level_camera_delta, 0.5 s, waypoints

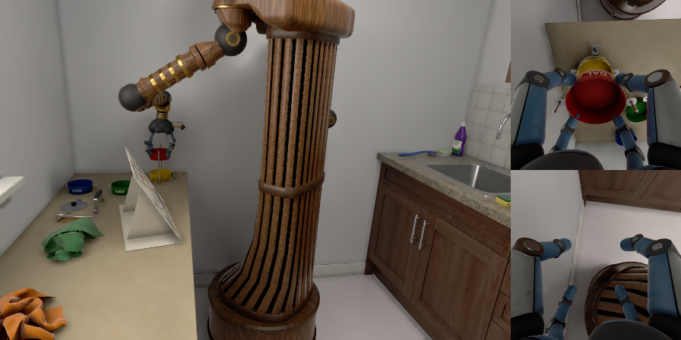R 260 796 1932, 54 83 15, -33 37 -86, 126, tips 0 -73 179, 73 0 179, 0 73 179, -73 0 179. L -484 491 1832, -8 100 -3, 81 5 -58, 104, tips 0 61 178, 61 0 178, 1 -62 178, -62 0 178. Base. Camera 1447, 1 30 95, 100 -5 0

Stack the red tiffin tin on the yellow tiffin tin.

R500500500500500500499i500500500m500499499r500500500 L500566500501500500484t500484496i476500494m498526494r526498494 B501500500
